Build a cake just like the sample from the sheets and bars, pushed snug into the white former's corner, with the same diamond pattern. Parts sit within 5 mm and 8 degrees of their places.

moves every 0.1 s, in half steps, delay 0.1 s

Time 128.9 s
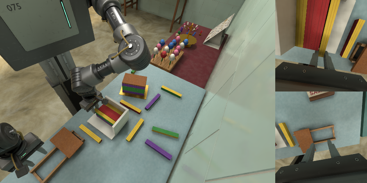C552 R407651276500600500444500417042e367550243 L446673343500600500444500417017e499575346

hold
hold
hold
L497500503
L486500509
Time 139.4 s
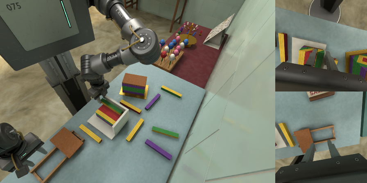C552 R407651276500600500444500417042e367550243 L454667357500600500556500583031e508572351

L494446506500490500500
L503440508500458500500e498438487
L514442511500424500511
L526456514500408500500
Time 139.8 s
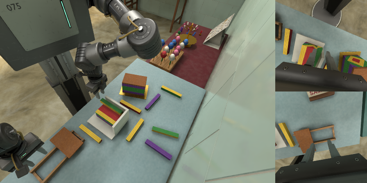C552 R407652276500600500444500417042e367550243 L453656359500600500538500593031e507562348

L534474514500404500500
L540488513500402500500
L541496512500402500500
L537504511500402500500e536490529
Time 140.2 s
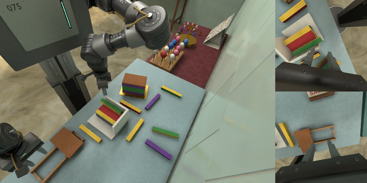C552 R407651276500600500444500417042e367550243 L461650361500600499469501595042e513555352

L536508509500402500500e534492528
L534510508500404500500
L533512509501404501500
L535512506500402500500
